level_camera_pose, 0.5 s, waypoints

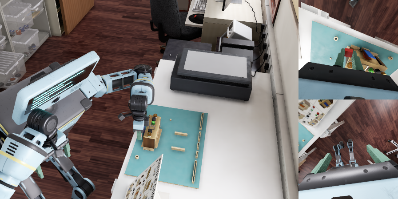R -326 924 732, 0 100 0, -62 0 -79, 110. L -31 1145 1084, 1 100 0, 9 0 100, 22. Base. Camera 1257, 1 65 76, 100 -1 0
R418731433500600500438500421110 L492786521501600500509500600022 B500500500

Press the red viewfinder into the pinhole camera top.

L499779528500600500573500569000
